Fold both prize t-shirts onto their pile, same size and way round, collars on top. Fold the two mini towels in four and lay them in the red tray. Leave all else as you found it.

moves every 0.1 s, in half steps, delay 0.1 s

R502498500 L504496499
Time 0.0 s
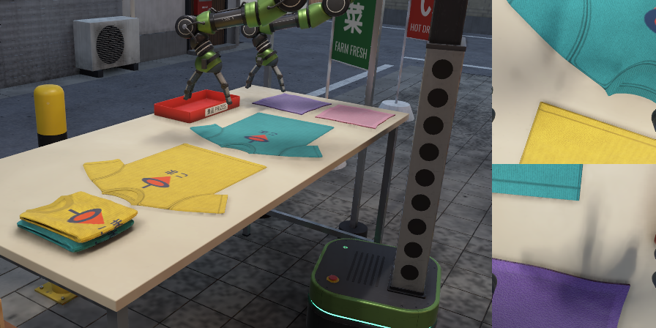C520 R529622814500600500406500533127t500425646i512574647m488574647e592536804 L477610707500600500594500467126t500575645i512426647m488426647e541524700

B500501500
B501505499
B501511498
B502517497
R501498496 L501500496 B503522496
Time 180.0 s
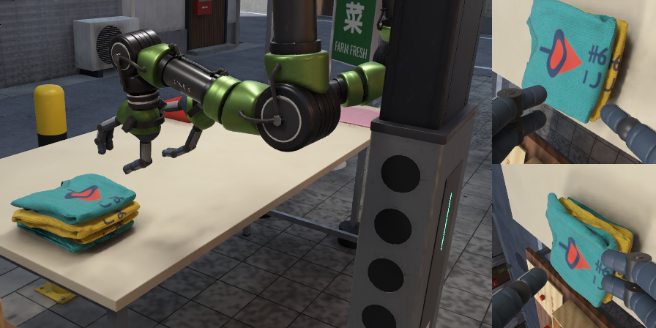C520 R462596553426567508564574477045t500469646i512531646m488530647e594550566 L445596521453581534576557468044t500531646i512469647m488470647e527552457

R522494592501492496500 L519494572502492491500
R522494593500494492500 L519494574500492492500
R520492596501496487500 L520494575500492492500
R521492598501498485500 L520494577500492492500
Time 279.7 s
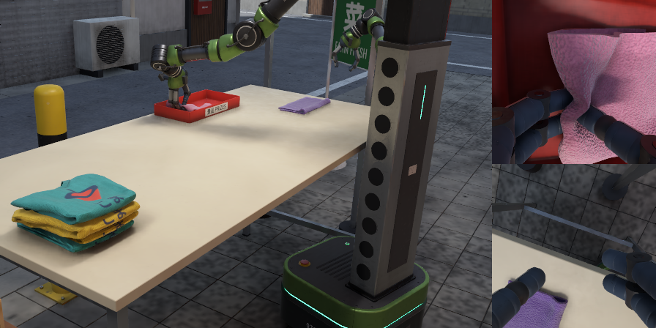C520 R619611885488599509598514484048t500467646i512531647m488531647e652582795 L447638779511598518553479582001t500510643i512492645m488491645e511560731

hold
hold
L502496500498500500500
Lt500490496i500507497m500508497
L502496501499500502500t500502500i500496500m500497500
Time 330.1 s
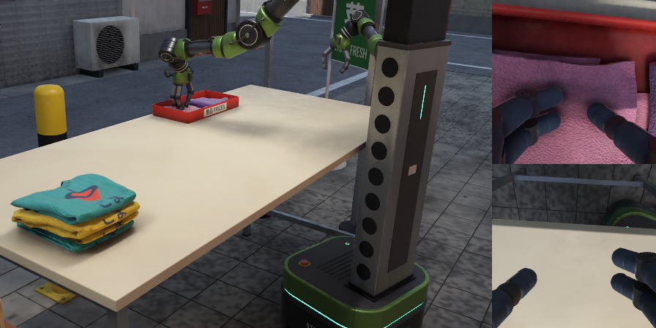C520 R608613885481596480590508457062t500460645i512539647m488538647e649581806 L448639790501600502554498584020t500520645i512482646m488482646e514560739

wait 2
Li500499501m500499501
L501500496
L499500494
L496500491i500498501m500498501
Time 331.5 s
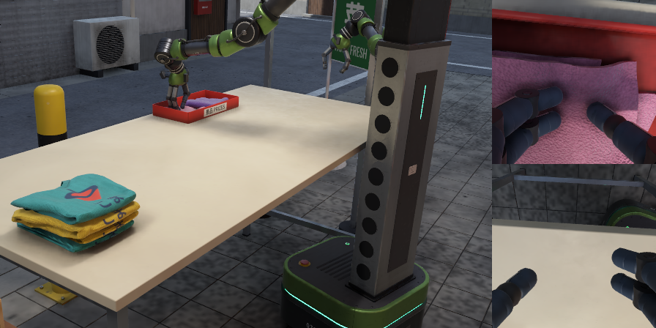C520 R608614885481596480590508457062t500460645i512539647m488538647e649581806 L444639785501600502554498584020t500519646i512482646m488482647e511558738

L491500488i500497501m500496501
L493500489t500500499m500496500
hold
L499500494
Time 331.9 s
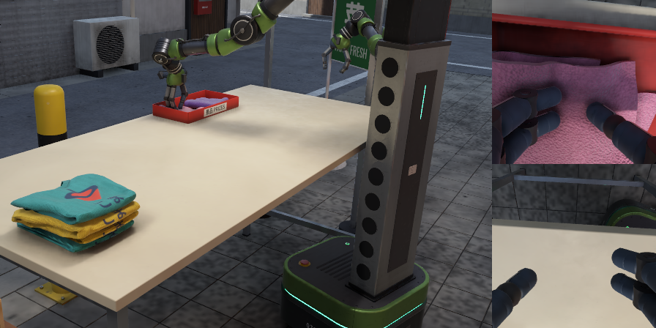C520 R608613885481596480590508457062t500460645i512539647m488538647e649581806 L443639784501600502554498584021t500519646i512481646m488481646e509556738

Lt500501500
hold
Lm500498501
Lt500502501
hold
L501496498
L501494498
L501490498i500499501m500498501
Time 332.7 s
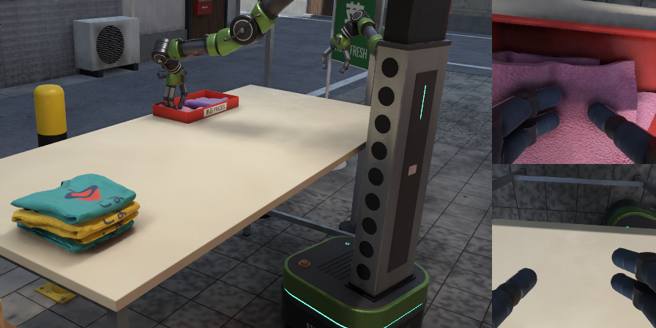C520 R608613885481596480590508457062t500460645i512539647m488538647e649581806 L442639783501600502554498584022t500520646i512481647m488481646e509556738

L501484498
L502474500m500499501
L502466501t500499500
L504458501t500502500i500498500m500499500
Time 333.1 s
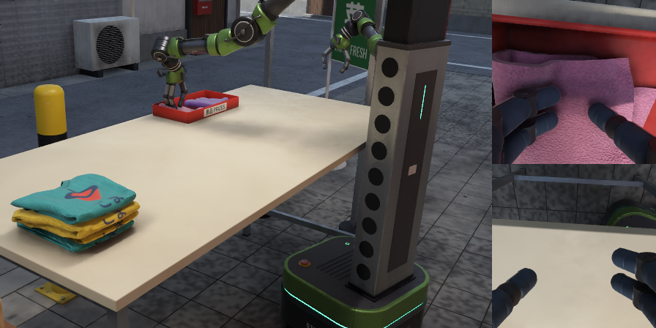C520 R607613885481596480590508457062t500460645i512539647m488538647e649581806 L442635783501600502554498584024t500521646i512480647m488479647e510558737

L505452503i500499499m500499499
L507446503t500505499i500496499m500496499
L507444504
L509444504t500506500i500493500m500494500
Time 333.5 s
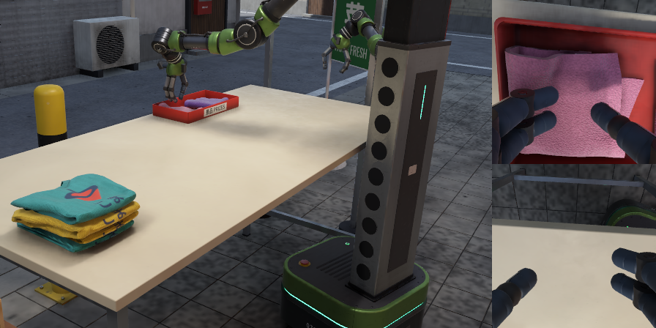C520 R607613885481596480590508457062t500460645i512539647m488538647e649581806 L443627784501600502554498584030t500524645i512477646m488477647e513560737

L510446506i500495500
L510450506t500507500i500493500m500493500
L509456504t500505500m500495500
L507466503
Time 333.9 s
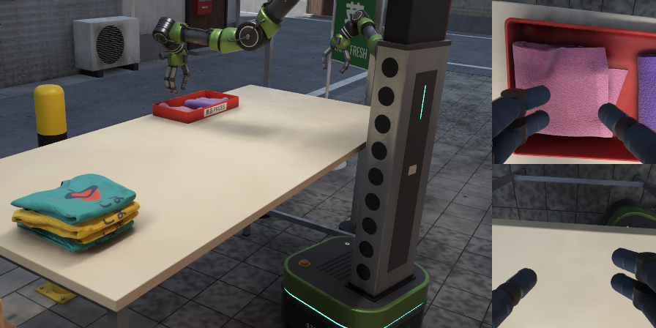C520 R607613885481596480590508457062t500460645i512539647m488538647e649581806 L444619785501600502554498584042t500530646i512471647m488471647e514561737

L504480501
hold
L502496500
hold
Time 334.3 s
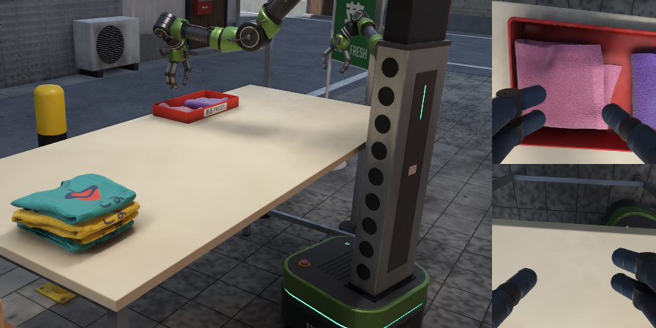C520 R607613885481596480590508457062t500460645i512539647m488538647e649581806 L444616785501600502554498584046t500532646i512469647m488469647e514561737

hold
L522490489500496502500t500503500i500497500m500497500
L540484476500494502500t500504500i500496500m500496500
L560478465500490502500t500505500i500495500m500494500
L565476462501490504500m500496500
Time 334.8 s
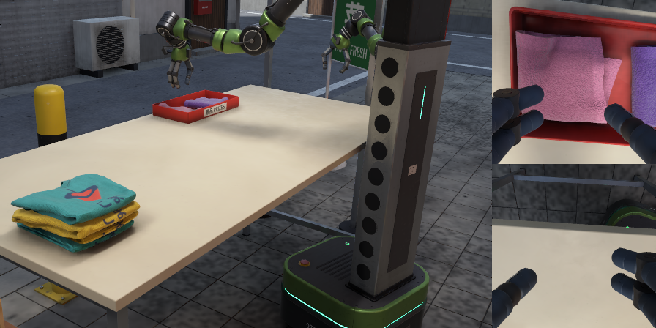C520 R607614885481596480590508457062t500460645i512539647m488538647e649581806 L448615783500600502552498585051t500535645i512466647m488466647e518564735

L569476461503488503500t500506500i500494500m500494500
L570478459503488503500t500504500i500496500m500496500
L570478459502488501500t500506500i500494500m500494500
L572478458500488502500i500496500m500496500
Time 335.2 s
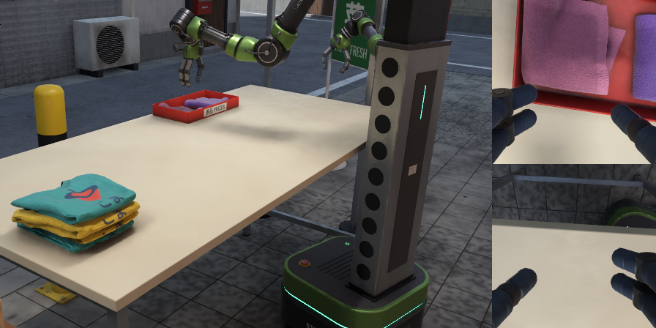C520 R608613885481596480590508457062t500460645i512539647m488538647e649581806 L461610776498600504546498589064t500541646i512460647m488460647e533574728

L574480458500488502500t500506500i500494500m500494500
L576482455501486504500t500504500i500496500m500496500
L576482455503486503500t500506500i500493500m500494500
L576482455503486503500t500504500i500496500m500496500
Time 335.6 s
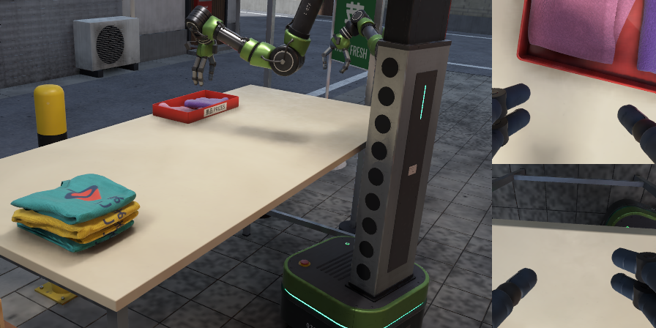C520 R607614885481596480590508457062t500460645i512539647m488538647e649581806 L472608770495600504540498592074t500546646i512455647m488455647e543578724

L576484457502488501500t500506500i500494500m500494500
L576486457502488501500t500504500
L574488458502488501500t500506500i500494500m500494500
L572490456503488503500t500504500
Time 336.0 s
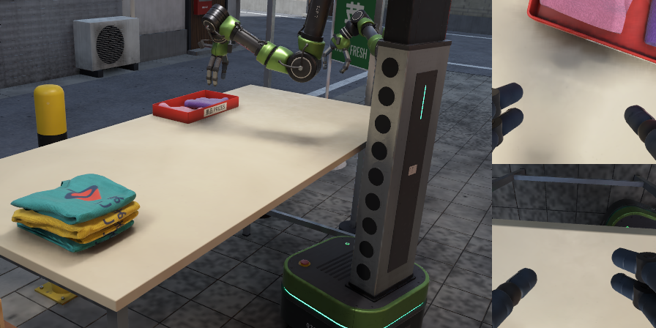C520 R608614885481596480590508457062t500460645i512539647m488538647e649581806 L486605762493600506532497595087t500553646i512449647m488449647e560582717

L570490459503488503500
L568492459500488502500
L567494460500488502500
L561496463500490502500
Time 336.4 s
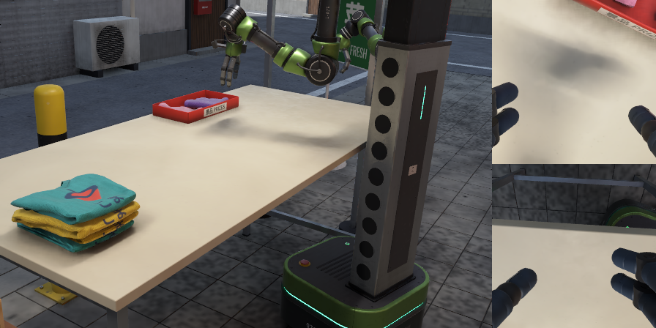C520 R608613885481596480590508457062t500460645i512539647m488538647e649581806 L496603756491599506526496597092t500555646i512446647m488446647e571583714

L544496475502494501500
L523496486
L507498494
hold
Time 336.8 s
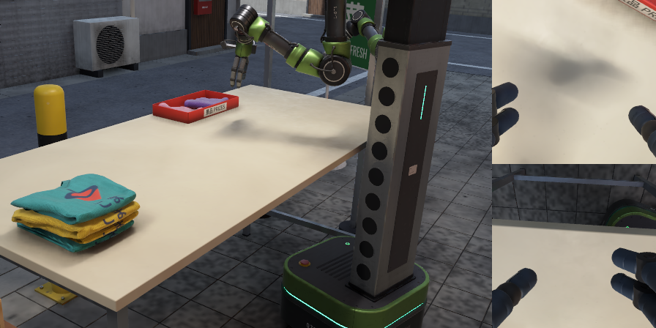C520 R608614885481596480590508457062t500460645i512539647m488538647e649581806 L503603752490599507522496597092t500555646i512446647m488446647e581582711

hold
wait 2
L501500498
L500502498
L500502498
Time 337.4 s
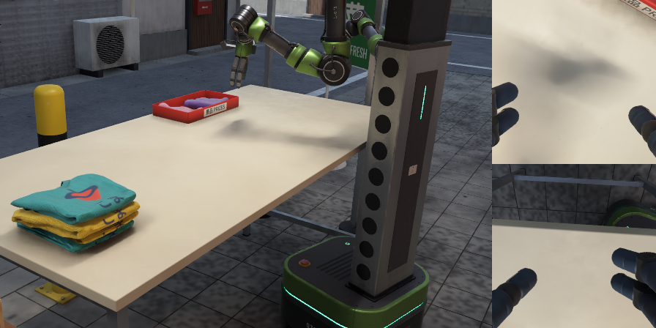C520 R608613885481596480590508457062t500460645i512539647m488538647e649581806 L503603752490599507522496597092t500555646i512446647m488446647e581582711

hold
hold
hold
hold
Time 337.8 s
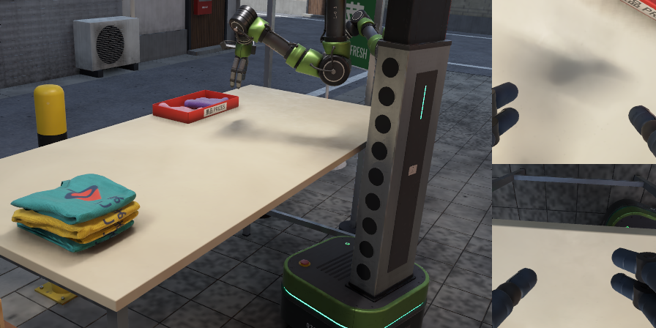C520 R608614885481596480590508457062t500460645i512539647m488538647e649581806 L502603752490599507522496597092t500555646i512446647m488446647e581582711

hold
hold
hold
hold
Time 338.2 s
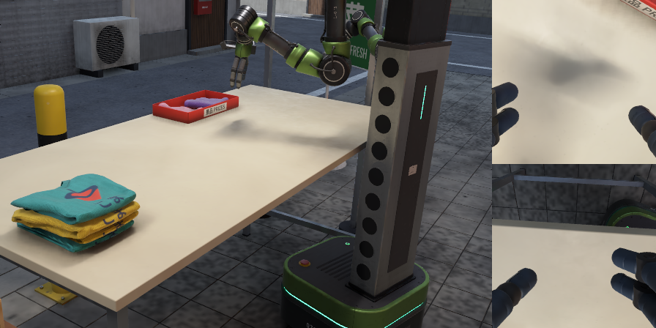C520 R608614885481596480590508457062t500460645i512539647m488538647e649581806 L503603752490599507522496597092t500555646i512446647m488446647e581582711

hold
hold
hold
hold
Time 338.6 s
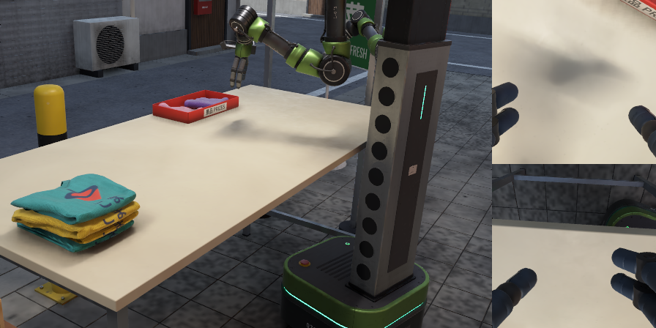C520 R608614885481596480590508457062t500460645i512539647m488538647e649581806 L503603752490599507522496597092t500555646i512446647m488446647e581582711

done
